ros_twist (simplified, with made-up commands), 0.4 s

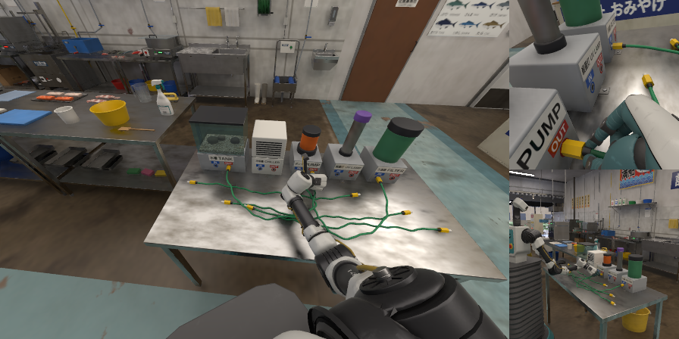R 495 -555 44, 63 -37 -68, -51 -86 0, 0, tips 12 37 123, 16 56 127, 6 45 63, -10 43 56, -22 41 51. Base. Head -24 42. Camera 77 -36 660, 66 -30 -69, -41 -91 1

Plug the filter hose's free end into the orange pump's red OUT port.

twist: {linear: {x: -0.029, y: 0.007, z: -0.009}, angular: {x: 0.02, y: 0.04, z: -0.03}}
gripper: {position: 0.000}
thumb: {thumb_x: -0.004, thumb_y: -0.020, thumb_z: 0.013}
index: {index_x: -0.006, index_y: 0.027, index_z: 0.019}
middle: {middle_x: 0.000, middle_y: 0.000, middle_z: 0.005}
ring: {ring_x: 0.000, ring_y: -0.003, ring_z: 0.006}
little: {little_x: 0.000, little_y: 0.000, little_z: 0.000}
cmd_vel: {linear: {x: 0.000, y: 0.000}, angular: {z: 0.000}}
head: {pan: 0.00, tilt: 0.00}
